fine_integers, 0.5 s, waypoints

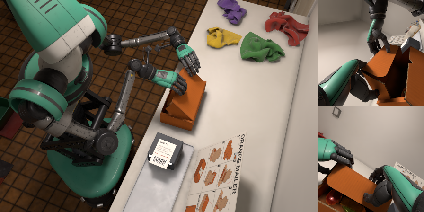R 495 125 964, 44 10 -89, 90 -3 44, 39, tips 16 20 124, 21 74 125, 4 73 125, -12 75 122, -28 76 109. L 528 241 939, 63 -50 -59, -17 65 -74, 52, tips 15 -13 124, 21 -80 125, 4 -80 126, -13 -81 122, -28 -83 109. Base. Camera 638 -665 2073, -15 52 -84, 96 28 0
49482,12548,96436,20140,19974,5782,3911,1562,1966,12412,2067,7417,12504,426,7337,12529,-1218,7493,12200,-2770,7641,10908,52833,24112,93864,-5752,23282,-9664,5190,1522,-1331,12434,2088,-8001,12533,369,-8041,12559,-1268,-8068,12203,-2761,-8284,10897,0,0,0

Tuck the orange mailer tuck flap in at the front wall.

49562,12594,96323,20112,19992,5810,3865,1431,1966,12508,2065,7422,12501,428,7332,12532,-1221,7538,12196,-2761,7680,10903,52854,24101,93878,-5743,23273,-9666,5082,1574,-1398,12435,2183,-7887,12501,374,-8086,12554,-1265,-8085,12205,-2764,-8298,10895,7,-1,0
